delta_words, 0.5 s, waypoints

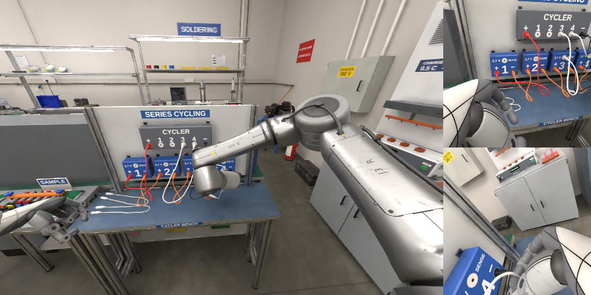R 22 401 548, -20 48 85, 96 26 8, 0, tips 18 44 123, 19 58 124, 7 47 79, -11 44 71. L -389 378 274, 57 82 10, 17 0 -98, 11, tips 17 -31 122, 18 -70 123, 7 -47 80, -11 -43 71. Base. Camera 1340, 0 44 90, 100 0 0

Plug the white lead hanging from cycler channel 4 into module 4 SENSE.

R left 5 up 75 away 12t502517492i503484491m500500495r500500494 L right 0 close 1t500500500i500500500m500500500r500500500
